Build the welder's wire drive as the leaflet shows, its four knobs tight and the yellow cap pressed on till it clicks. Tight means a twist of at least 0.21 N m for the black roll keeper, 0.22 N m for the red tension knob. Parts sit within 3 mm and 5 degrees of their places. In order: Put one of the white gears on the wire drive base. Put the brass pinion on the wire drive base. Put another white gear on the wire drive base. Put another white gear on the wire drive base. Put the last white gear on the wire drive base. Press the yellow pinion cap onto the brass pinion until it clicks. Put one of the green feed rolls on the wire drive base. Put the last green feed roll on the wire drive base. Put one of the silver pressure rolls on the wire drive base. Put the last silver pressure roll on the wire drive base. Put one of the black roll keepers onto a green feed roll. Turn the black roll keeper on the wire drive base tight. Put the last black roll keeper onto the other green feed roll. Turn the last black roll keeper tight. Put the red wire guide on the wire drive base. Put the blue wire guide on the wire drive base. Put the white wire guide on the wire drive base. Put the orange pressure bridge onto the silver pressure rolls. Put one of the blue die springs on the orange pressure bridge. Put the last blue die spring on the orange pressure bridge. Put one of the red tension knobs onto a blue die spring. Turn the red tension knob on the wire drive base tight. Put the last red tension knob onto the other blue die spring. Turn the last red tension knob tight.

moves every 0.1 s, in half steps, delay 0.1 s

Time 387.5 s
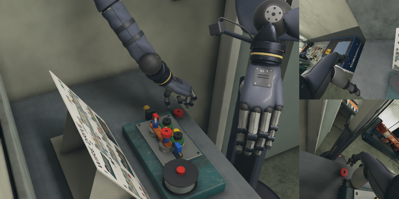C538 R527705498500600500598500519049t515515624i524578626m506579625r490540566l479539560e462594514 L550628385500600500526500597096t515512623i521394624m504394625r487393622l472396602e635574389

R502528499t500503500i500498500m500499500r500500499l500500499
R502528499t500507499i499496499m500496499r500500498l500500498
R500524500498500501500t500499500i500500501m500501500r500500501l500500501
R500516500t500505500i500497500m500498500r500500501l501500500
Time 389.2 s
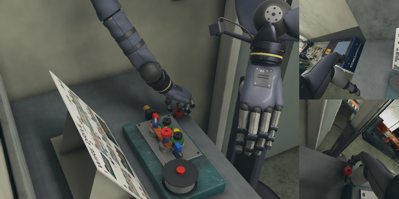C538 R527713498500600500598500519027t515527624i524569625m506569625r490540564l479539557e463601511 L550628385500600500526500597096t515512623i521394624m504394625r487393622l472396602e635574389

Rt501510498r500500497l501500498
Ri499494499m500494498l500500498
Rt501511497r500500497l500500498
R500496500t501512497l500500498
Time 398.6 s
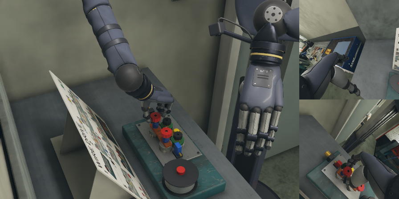C538 R506686461501600499570500571035t516521624i524571625m506572625r490541556l478541551e461596502 L550628385500600500526500597096t515512623i521394624m504394625r487393622l472396602e635574389

R501500502501386502500t499500500l500500504
R500500500501386502500l500500503
R500500500501388502500r500500502l500500502
R502500499501388502500r500500502e513518452
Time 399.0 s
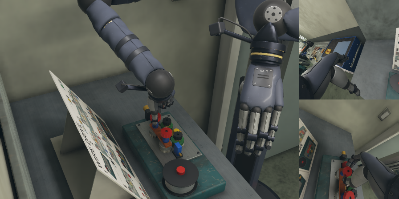C538 R506686461501600499495501600036t515521624i524572625m506572625r490540562l478540556e463604489 L550628385500600500526500597096t515512623i521394624m504394625r487393622l472396602e635574389

R502500499501388502500r500500502l500500502
R500498500501388502500r500500502
R501498502501388502500t500504500i500497500m500496500r500500502l501500502
R501500502500388500500t500505500i500496500m500495500r500500502
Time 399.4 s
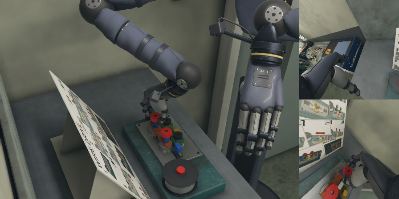C538 R506686461500600500424500565036t515521624i524572625m506572625r490540565l478540558e466607482 L550628385500600500526500597096t515512623i521394624m504394625r487393622l472396602e635574389

R501500502500396500500t500505500m500495500e496488506
R501500502498434501500t499500500i500496500m500495500
R502500499498484501500t499499500i500496500m500501500
R502500499500544500500i500499501m500501500
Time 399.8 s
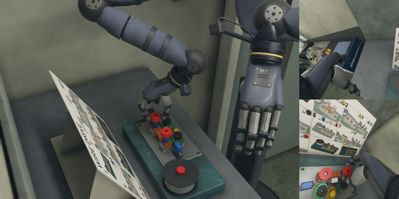C538 R506686461500600500401500511029t516523625i524568625m506567626r490540566l479539559e465605483 L550628385500600500526500597096t515512623i521394624m504394625r487393622l472396602e635574389

R502500499500588500500t500509498i499499499m500496498r500500499
R502500499500608500500t501516496i498495498m500492497r500500497l500500497
R501500502502612499500t502522494i498491497m500489496
R501498502502612499500t502519495i499490498r500500497e494490513
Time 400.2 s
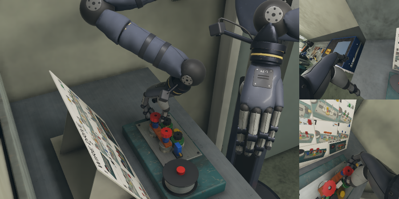C538 R506686461500600500426500567027t515526624i524568625m506568625r490540564l479539558e466607482 L550628385500600500526500597096t515512623i521394624m504394625r487393622l472396602e635574389

R501498502500612500500r500500497l501500498
R501500502500610500500l501501498
R501500502499610498500r500500497l501501498
R501498502499610498500m499490497r500500497l500500498
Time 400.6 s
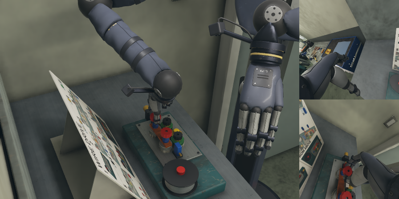C538 R506686461500600500499500600026t515526624i525567625m507567625r490540561l479540555e464605486 L550628385500600500526500597096t515512623i521394624m504394625r487393622l472396602e635574389

R501498502500610500500
R501500502500610500500r500501497l500500498
R503500501499610498500
R503498501499612498500
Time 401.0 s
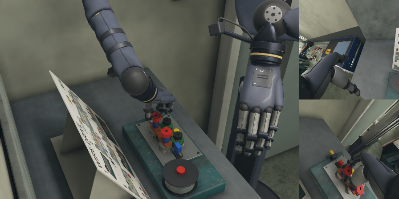C538 R506686461499600500572500569026t515526624i525567625m506567625r490541558l479540553e462599499 L550628385500600500526500597096t515512623i521394624m504394625r487393622l472396602e635574389

R503498501499612498500r499501499l500501499
R503500501498610501500t501518495i498493498m500492497
R501500502498602501500t502520495i498492498m500491497r500501499
R501498502498564501500r500501499l500501499
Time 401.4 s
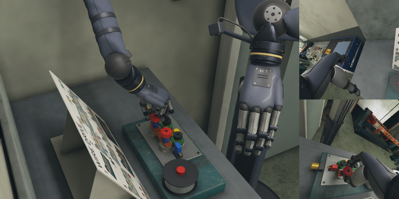C538 R506686461500600501600500494026t515526624i524567625m506567625r490542557l478541551e461588513 L550628385500600500526500597096t515512623i521394624m504394625r487393622l472396602e635574389

R500498500500524500500
R502500499t502519494m500490496r500501499
Rt501513497i499494498m500493497
hold
